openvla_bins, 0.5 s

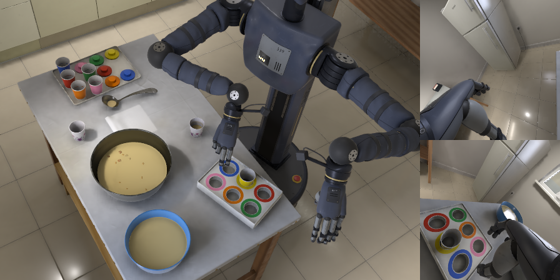R 61 48 1665, -8 59 80, -27 76 -59, 68, tips 15 5 125, 24 88 125, 6 88 125, -10 41 66, -21 39 59. L 298 223 1338, -8 59 80, 17 -78 60, 96, tips 15 12 123, 21 -106 124, 4 -106 125, -13 -107 122, -28 -104 102. Base. Camera 1522, 8 -59 -80

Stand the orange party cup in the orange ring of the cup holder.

44 91 132 127 131 131 180 128 128 128 128 128 128 128 128 128 128 128 128 128 128 128 128 128 128 128 128 128 255 128 128 128 128 128 128 128 128 128 128 128 128 128 128 128 128 128 128
